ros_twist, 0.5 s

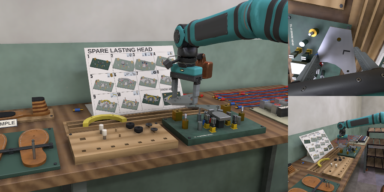R 435 -602 86, 0 0 -100, 84 -54 0, 84. Base. Camera 348 402 379, 23 -93 -28, -97 -24 2

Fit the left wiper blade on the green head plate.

twist: {linear: {x: -0.070, y: 0.084, z: -0.014}, angular: {x: 0.00, y: 0.00, z: 0.00}}
gripper: {position: 0.074}
cmd_vel: {linear: {x: 0.000, y: 0.000}, angular: {z: 0.000}}
